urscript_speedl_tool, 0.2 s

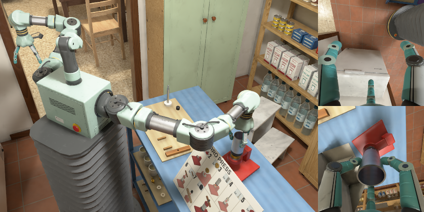R 369 1027 993, 0 100 0, 91 0 -41, 51, tips 0 -33 146, 29 17 146, -30 17 146. L -750 897 1528, 0 100 0, 86 0 -51, 142, tips 0 82 147, 71 -41 147, -71 -41 147. Base. Camera 1246, 0 64 77, 100 1 0

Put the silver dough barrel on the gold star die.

speedl(in_tool([-0.001, 0.000, 0.054, 0.00, 0.00, 0.00]), a=5) # right
rq_move(190) # right
set_thumb([0.000, 0.000, 0.000]) # right
set_index([0.000, 0.000, 0.000]) # right
set_middle([0.000, 0.000, 0.000]) # right
speedl(in_tool([0.000, 0.000, 0.000, 0.00, 0.00, 0.00]), a=5) # left
rq_move(0) # left
set_thumb([0.000, 0.000, 0.000]) # left
set_index([0.000, 0.000, 0.000]) # left
set_middle([0.000, 0.000, 0.000]) # left
set_base([0.000, 0.000, 0.00])
